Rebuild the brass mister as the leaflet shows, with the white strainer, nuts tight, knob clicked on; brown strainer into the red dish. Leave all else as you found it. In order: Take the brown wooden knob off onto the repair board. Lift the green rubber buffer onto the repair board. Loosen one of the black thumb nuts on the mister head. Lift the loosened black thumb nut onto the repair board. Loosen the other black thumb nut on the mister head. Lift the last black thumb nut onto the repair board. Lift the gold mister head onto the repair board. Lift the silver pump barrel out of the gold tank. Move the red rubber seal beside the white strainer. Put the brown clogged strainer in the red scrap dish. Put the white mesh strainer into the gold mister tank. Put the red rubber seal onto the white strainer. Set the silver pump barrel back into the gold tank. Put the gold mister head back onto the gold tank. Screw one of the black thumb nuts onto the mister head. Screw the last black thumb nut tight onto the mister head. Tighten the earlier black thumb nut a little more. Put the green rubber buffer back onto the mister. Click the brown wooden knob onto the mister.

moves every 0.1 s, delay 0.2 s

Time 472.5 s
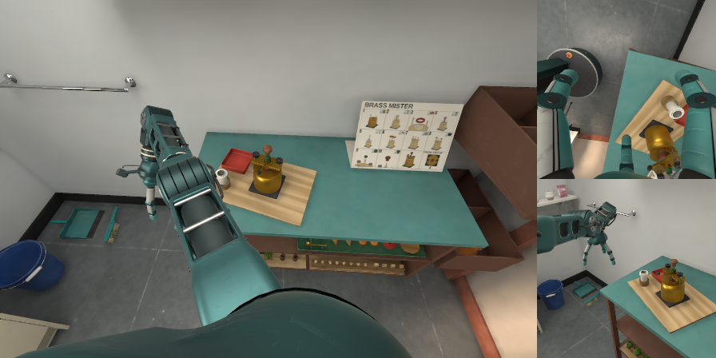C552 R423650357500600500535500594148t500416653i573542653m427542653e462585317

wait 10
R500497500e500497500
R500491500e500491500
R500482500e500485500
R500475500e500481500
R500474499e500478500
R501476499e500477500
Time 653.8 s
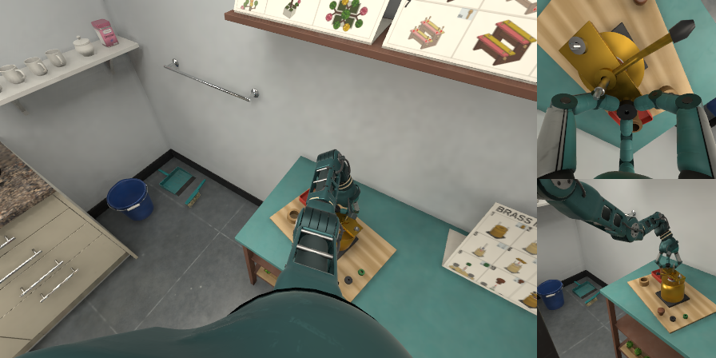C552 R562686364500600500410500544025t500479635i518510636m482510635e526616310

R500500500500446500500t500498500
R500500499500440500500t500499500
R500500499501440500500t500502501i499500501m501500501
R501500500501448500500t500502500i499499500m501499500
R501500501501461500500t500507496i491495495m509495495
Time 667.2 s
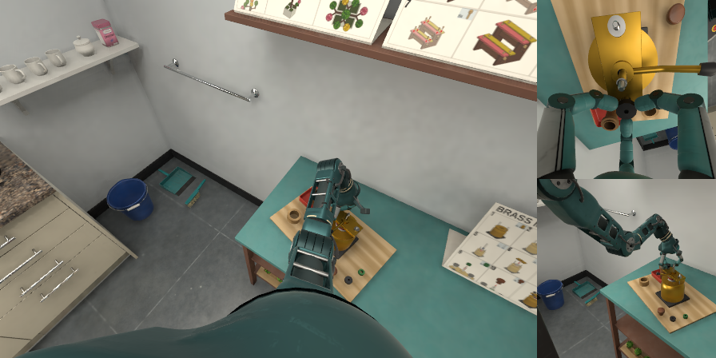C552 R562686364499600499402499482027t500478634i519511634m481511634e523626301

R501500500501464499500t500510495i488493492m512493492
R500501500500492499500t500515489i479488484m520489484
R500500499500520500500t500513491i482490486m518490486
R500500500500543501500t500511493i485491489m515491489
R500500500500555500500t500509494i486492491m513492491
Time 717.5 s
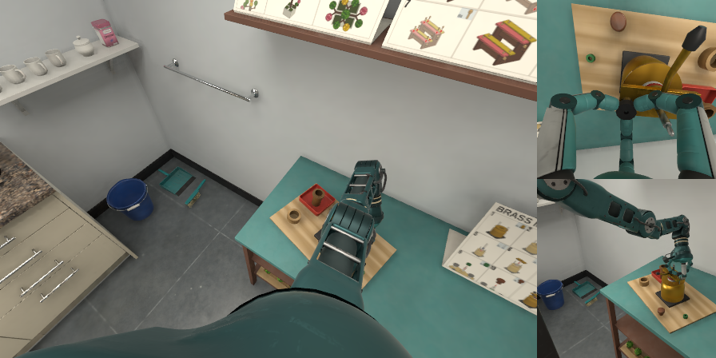C552 R577686345500600500474500597025t500479635i518510634m482510635e540610308

R500500500500450500500t500499500
R499500499500444500500
R499500499500445500500t500500501i502501501m501499501
R500500499499456500500t500503500i497498499m503498499
R500500499500470499500t500510495i488493493m512493493
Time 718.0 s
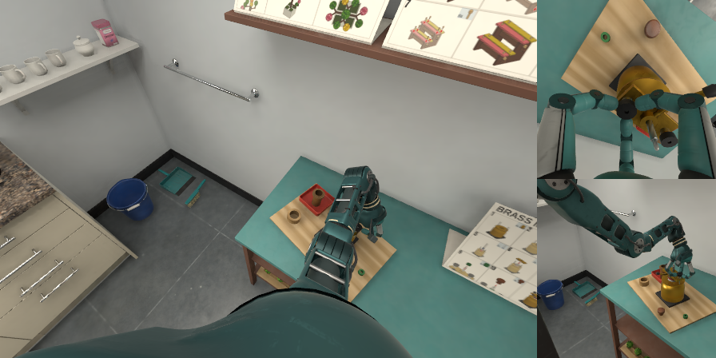C552 R577686345500600500415499553028t500478635i519511635m481511635e533624298

R500501500500485499500t500515490i481489486m519489485
R500501500500495500500i483490488
Rt500511494i486492491m515492490
Rt500508495i489494493m512493492
Rt500506496i490495494m510494493
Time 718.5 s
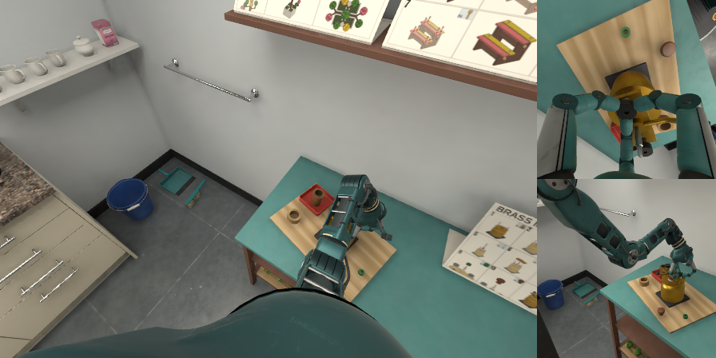C552 R578686345500600500402500518022t500481635i517510634m483510635e529631291

Rt500505497i492496496m508495495
Rt500510494i486492491m515492489
Rt500516489i479488483m522487481
R500500500500505500500t500517488i478488482m523487480
R500500500500514500500
R500500500500528500500
R500500500500544499500i478488482
R500500500500554499500t500516489
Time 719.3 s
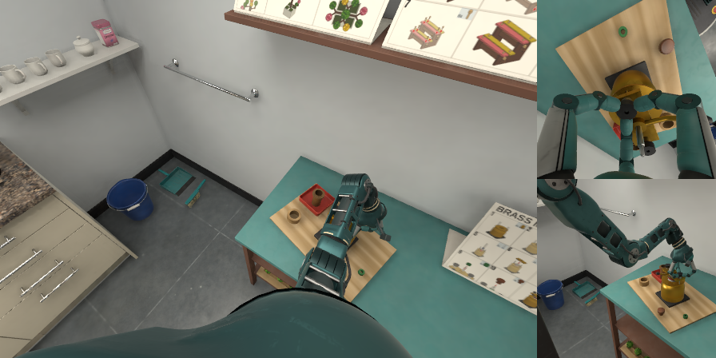C552 R577686345499600500404499527022t500482635i517510634m483510635e529630292

R500500500500556500500t500517487i476487480m523487478
R500500500499549500500i476487480
R500500500499537499500i477487481m523487479
R500500500500523499500t500517488
R500500500500510499500t500514490i480489485m520489483
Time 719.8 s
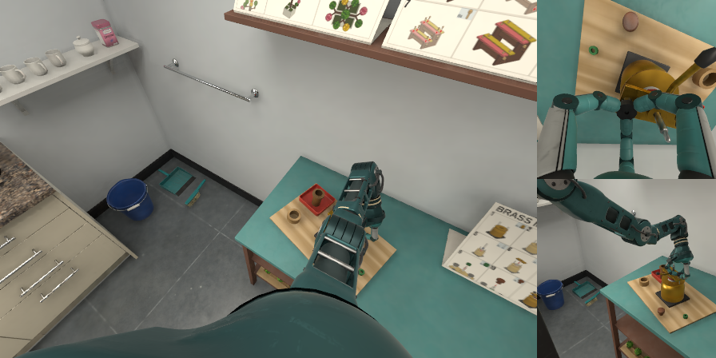C552 R577686345499600500458499591021t500482634i517510634m484509634e538614306

Rt500511493i483491489m516491488
Rt500513491i481490487m518490485
R500500500t500515489i479489484m521489482
Rt500508495i488494493m512494492
Rt500499500i499500500m501500500
Ri501500500m499500500
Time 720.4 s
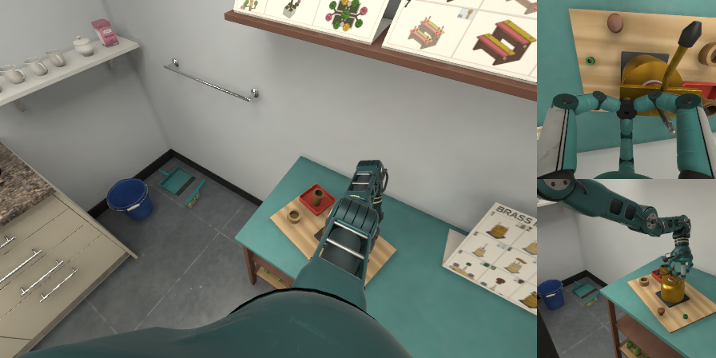C552 R577686345500600500478500597022t500482635i517510634m484509635e542607309

Rt500499500i501501500
R500500500500495500500t500498500i502501500m499501500
R500500500500486500500
R500501500500472500500
R499501500500457500500
R499500500500447500500t500499500i499500500m499501500
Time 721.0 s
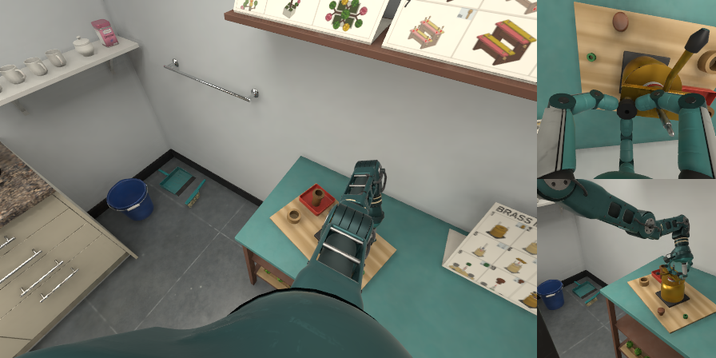C552 R577686345500600500465500594027t500478635i520511634m481511635e540610307

R499500499500443500500
R500500499500450499500t500505501i498499502m503498501
R500500499500463499500t500504501i498499502
R500500500500478500500t500501501i497498502m501499501
R500501500500490500500t500498500i496498500m499501499
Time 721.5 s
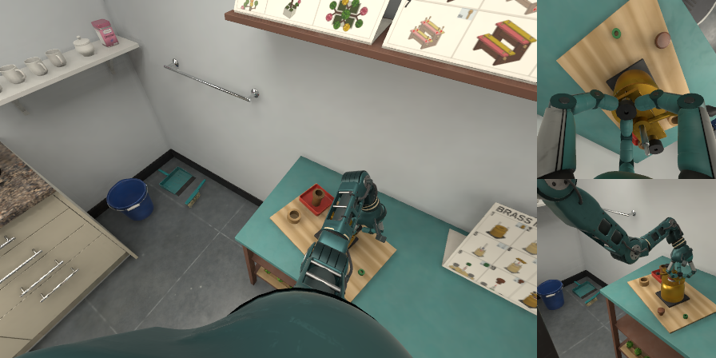C552 R578686345500600500405500531026t500480636i519511636m482511636e530629294

R500500500501503500500t500508495i490494493m512493492
R500500500501514500500t500515490i482490485m521488484
R500500501500528500500t500515490i482489484m521488484
R500500500500544500500i483490487m519489486
R500499500500554500500t500512492i484491488m517490487
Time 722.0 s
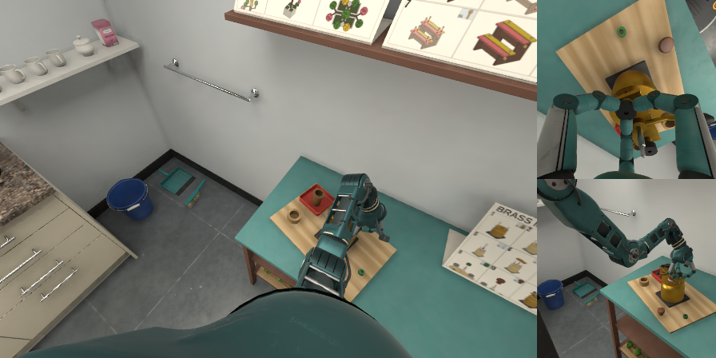C552 R577686345500600500405500531021t500481635i516509635m483510635e529631292

R500499500500557500500t500514491i483490486m519489485
R500499500499550500500t500512492i484491488m517490487
R500499500499537500500t500512493i485491489m517491488
R500498500500523500500
Rt500513492i484490488m518490487
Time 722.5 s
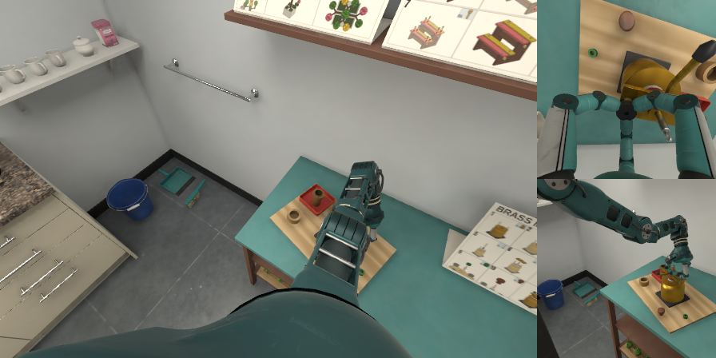C552 R577687345500600500464500593021t500481635i516509635m484509635e538614305

R500499500500503501500t500514490i482490486m520489484
hold
Rm520489485
Rt500514491i483490487m519489485
Rt500507496i490494494m511494493
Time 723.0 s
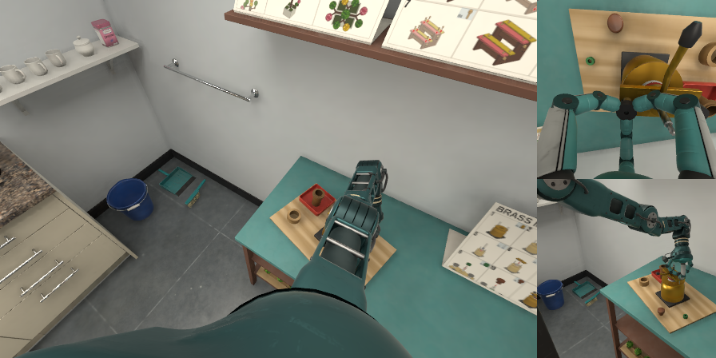C552 R577686345500600500478500597021t500482635i516509635m484509635e542606309

Rt500500499i499500500m501500500
Rt500499500i501500500m499500500
Rt500499500
R500500500500495500500t500499499i501501499m499501499
R500500500500486500500t500498499i502501499m498501499
R500500500500472500500t500498499
R500500500500457500500t500498500
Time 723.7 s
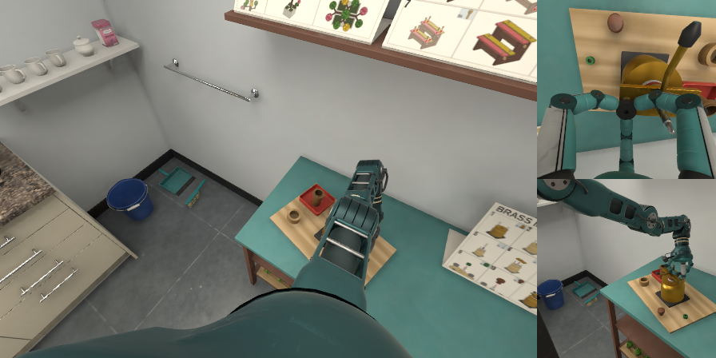C552 R577686346500600500475500597026t500479636i518510636m482510636e541607309

R499501499500447500500t500499500
R499500498500443500500
R500500499500450499500t500505501i497498501m503498501
R500500500501463499500
R500500500501478500500t500504501i497498501m503498501
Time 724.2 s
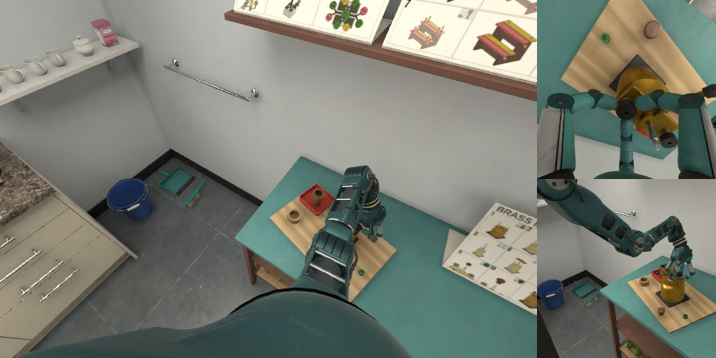C552 R577686345499600500415499552029t500477635i520511635m480511635e532626297

R500501500500491500500t500502498i496497497m505497497
R500501500500503500500t500511492i484491488m517490487
R500501500500514500500t500518486i476486477m525486476
R500500500500528500500t500519486i475486477m525485476
R500499500500544500500t500518488i477487480m524486479
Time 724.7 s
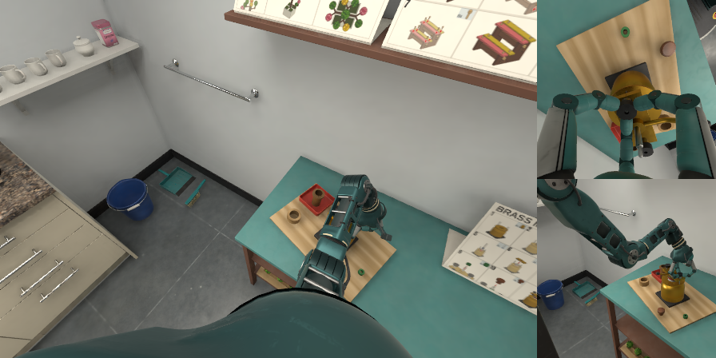C552 R577686345500600500402500520022t500481635i517510635m483510636e529631291

R500498500500554500500t500517489i478487482m523487481
R500499501500557500500t500516489
R500498500499550500500i479488483m522487482
R500498500500538500500t500515490m521488483
R500498500500523500500i480488484
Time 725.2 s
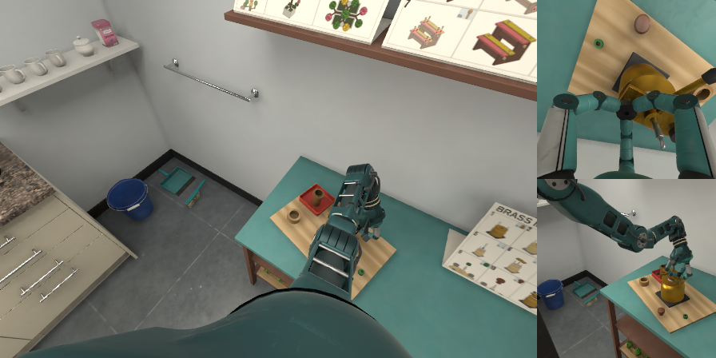C552 R577687345500600500443500582020t500482635i516509634m484509634e536618303

R500498500500511500500m520488483
Rt500514490i481489485m520488484
hold
Rm519489484
hold
